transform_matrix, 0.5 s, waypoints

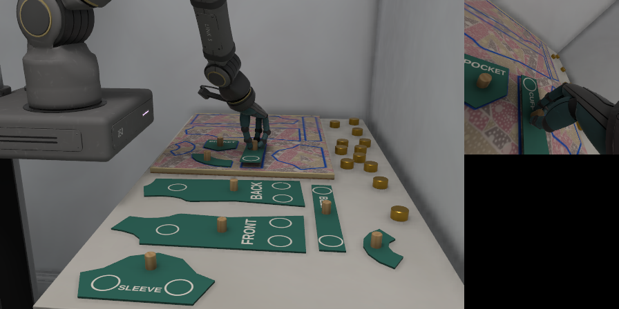R 396 245 40, 0 -1 -100, 67 75 0, 9, tips 13 28 105, 18 49 106, 4 49 105. Base. Camera 472 -842 365, -11 94 -31, 99 12 0
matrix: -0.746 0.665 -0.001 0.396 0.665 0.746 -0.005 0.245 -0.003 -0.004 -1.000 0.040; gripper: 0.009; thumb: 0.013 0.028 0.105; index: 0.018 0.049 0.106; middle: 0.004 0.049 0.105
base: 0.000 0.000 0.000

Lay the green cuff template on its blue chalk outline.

matrix: -0.769 0.639 -0.001 0.396 0.639 0.769 -0.001 0.245 0.000 -0.001 -1.000 0.030; gripper: 0.000; thumb: 0.015 0.039 0.102; index: 0.017 0.041 0.103; middle: 0.004 0.048 0.104
